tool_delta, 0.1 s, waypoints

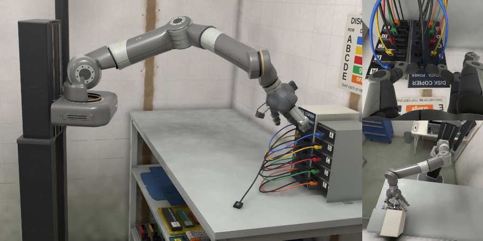R 419 396 1480, 61 76 23, -31 -4 95, 16, tips 0 -22 158, 30 108 170, 0 17 160, -30 99 175. Base. Camera 613, 1 26 97, 100 -5 0

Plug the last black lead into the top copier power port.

R496493500506513500486t500509496i500500500m500487493r500500500 B500500500
